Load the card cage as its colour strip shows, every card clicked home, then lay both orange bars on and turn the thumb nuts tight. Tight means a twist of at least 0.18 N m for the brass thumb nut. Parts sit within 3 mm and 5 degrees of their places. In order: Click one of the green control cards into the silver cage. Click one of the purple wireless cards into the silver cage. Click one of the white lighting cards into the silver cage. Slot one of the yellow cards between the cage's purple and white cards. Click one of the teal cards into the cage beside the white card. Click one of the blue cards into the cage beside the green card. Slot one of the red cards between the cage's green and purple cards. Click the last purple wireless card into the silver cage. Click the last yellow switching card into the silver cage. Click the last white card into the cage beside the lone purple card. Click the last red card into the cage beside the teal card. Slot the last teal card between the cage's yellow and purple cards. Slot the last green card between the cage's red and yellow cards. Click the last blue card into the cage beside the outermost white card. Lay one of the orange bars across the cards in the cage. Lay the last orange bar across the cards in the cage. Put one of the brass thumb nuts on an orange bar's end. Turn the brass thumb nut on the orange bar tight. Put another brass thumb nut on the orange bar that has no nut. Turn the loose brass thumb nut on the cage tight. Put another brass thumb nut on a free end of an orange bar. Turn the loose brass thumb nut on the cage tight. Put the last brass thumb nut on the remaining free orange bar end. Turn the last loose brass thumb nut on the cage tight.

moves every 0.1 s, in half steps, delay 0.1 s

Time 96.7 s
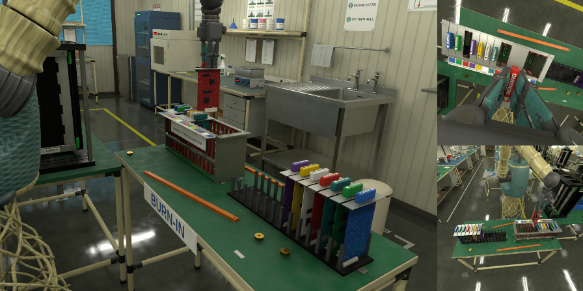C518 R491532587500600498554498416012e446429486

R429500619e464536589
R432500615e465540587
R440504599e471538574
R454508579
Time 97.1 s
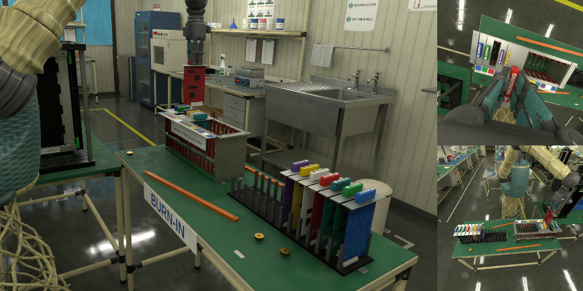C518 R477532610500600498554498416012e438437505

R472514548
R485518523
R497512508
R499506503
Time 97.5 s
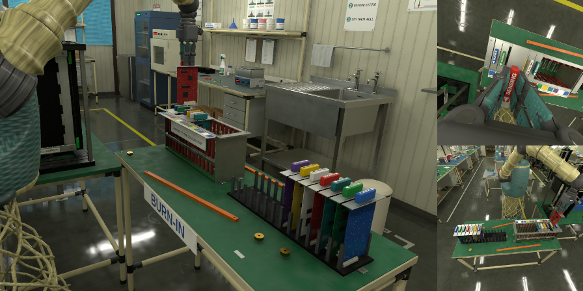C518 R469534625500600498554498416012e434442515

hold
hold
hold
hold
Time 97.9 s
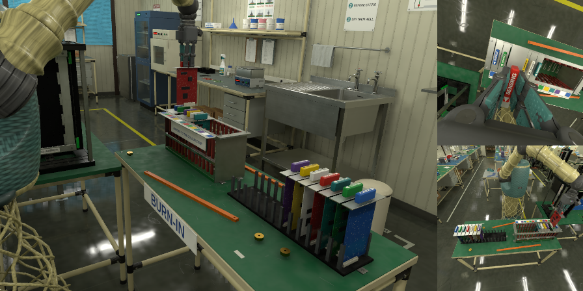C518 R468536625500600499554499416012e434443515

hold
hold
R501500497
hold
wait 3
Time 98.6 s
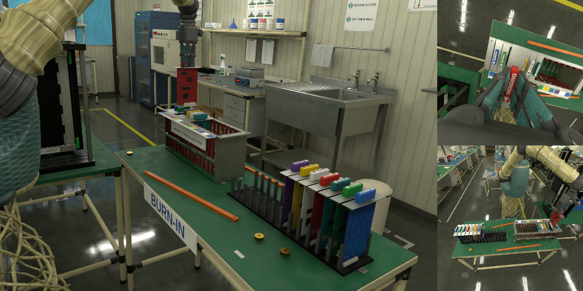C518 R469536625500600499554499416012e434443515

R498522501
R498546501499500498500
R501554502
R501546502
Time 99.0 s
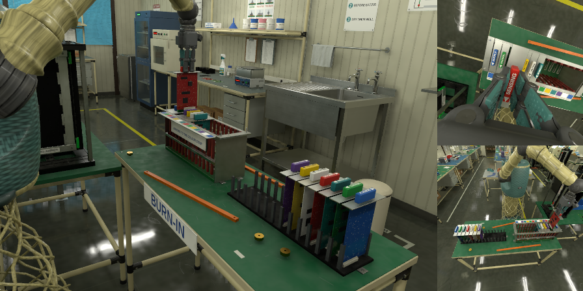C518 R469542625501600498554498416012e435444517

R500534500502500499500
R499526498
hold
R500504500
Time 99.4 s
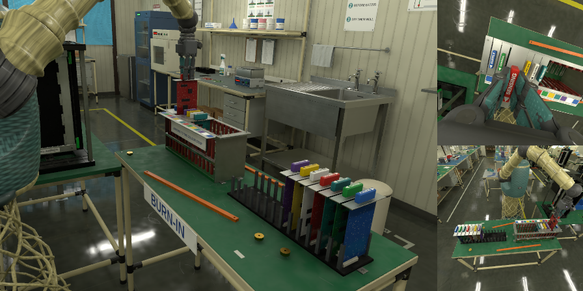C518 R468549625501600499554499416013e435446518

R500498500
hold
R500504500
R500530500
R501558502
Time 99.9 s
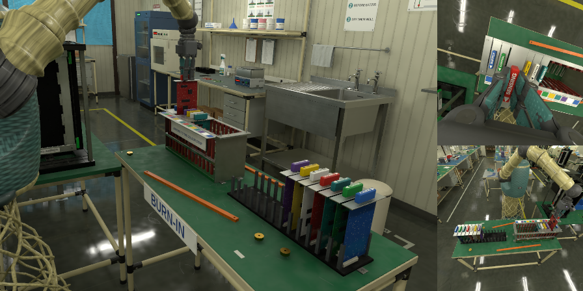C518 R469550625501600499554499416012e435446519

R501584502e516534519
R501598502e518540523
R500604500e515542526
R500594500e513540527
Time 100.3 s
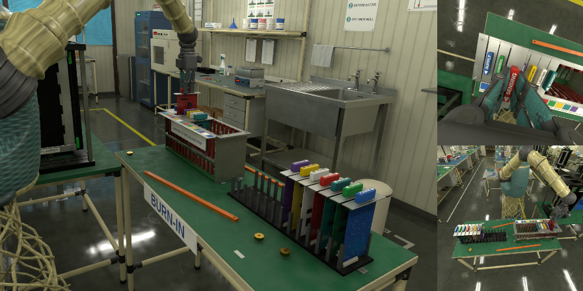C518 R469567625501600499555498416013e438453523

R501582502
R501560502
R500540500
R501528502
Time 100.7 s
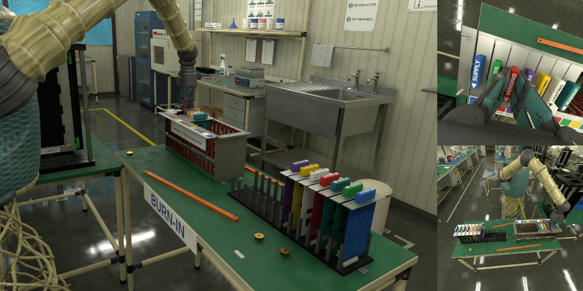C518 R468583625500600498554498416013e440461528

R501528502
R501532502
R501530502
hold
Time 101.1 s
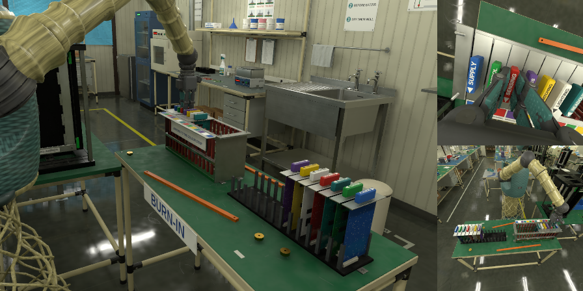C518 R468586625500600498554498416012e441463529

hold
R501514502
R501506502
R501504502
R501504502500500500510
